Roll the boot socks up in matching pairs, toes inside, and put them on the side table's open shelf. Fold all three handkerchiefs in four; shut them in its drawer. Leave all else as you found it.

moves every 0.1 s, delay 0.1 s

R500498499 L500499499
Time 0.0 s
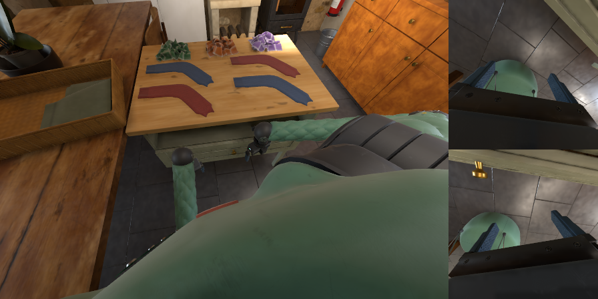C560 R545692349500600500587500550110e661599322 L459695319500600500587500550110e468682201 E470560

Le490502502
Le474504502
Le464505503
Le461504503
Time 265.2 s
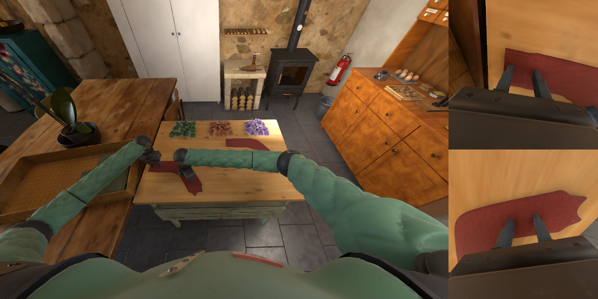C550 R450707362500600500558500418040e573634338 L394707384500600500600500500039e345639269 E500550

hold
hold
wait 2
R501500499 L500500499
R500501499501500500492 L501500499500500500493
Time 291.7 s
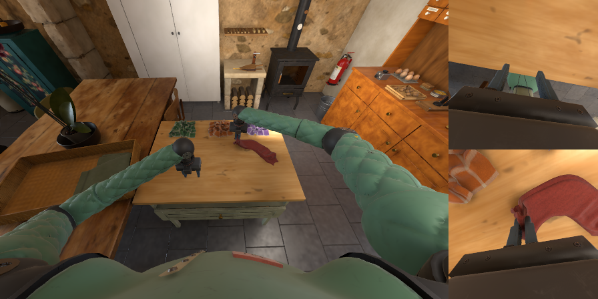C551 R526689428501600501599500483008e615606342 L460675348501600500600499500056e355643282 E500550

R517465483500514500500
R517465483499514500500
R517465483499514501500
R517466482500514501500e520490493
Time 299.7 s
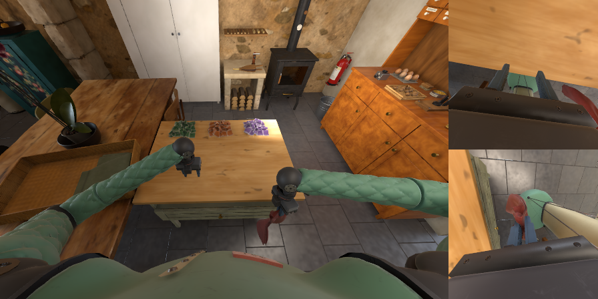C550 R562675302507597477526476406008e677601279 L460675349500600500600500500056e354643284 E500550

hold
hold
hold
hold
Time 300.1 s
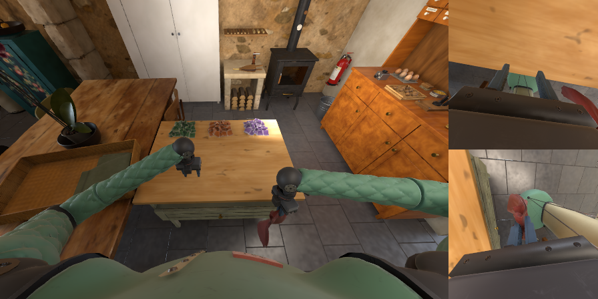C550 R562675302507597477526476406008e677601279 L460675349500600500600500500056e354643284 E500550

hold
hold
hold
hold
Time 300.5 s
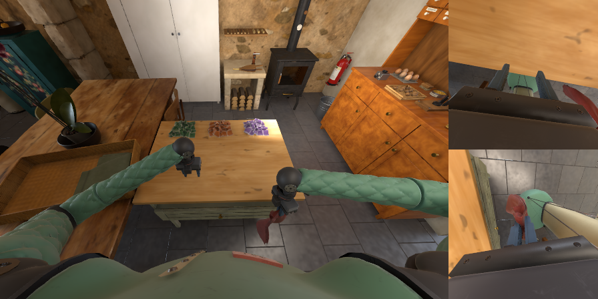C550 R562675302507597477526476406008e677601279 L460675349500600500600500500056e354643284 E500550

hold
hold
hold
hold
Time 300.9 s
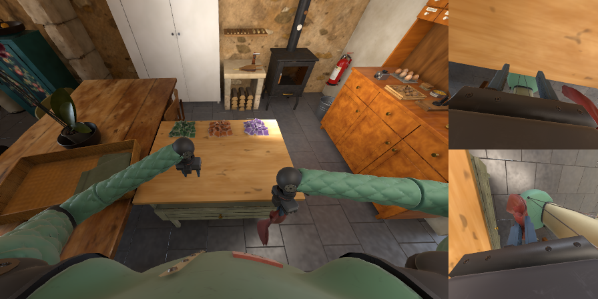C550 R562675302507597477526476406008e677601279 L460675349500600500600500500056e354643284 E500550

hold
hold
hold
hold
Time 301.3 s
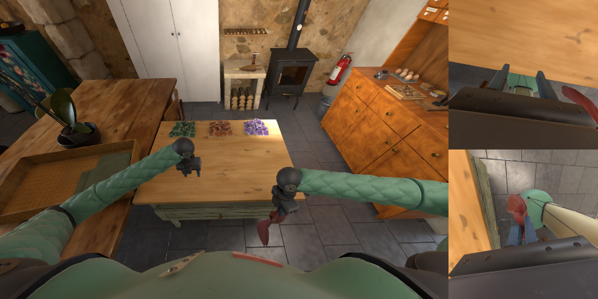C550 R562675302507597477526476406008e677601279 L460675349500600500600500500056e354643284 E500550

hold
hold
hold
R499499499500498500500
R499499499500496501500e499497505
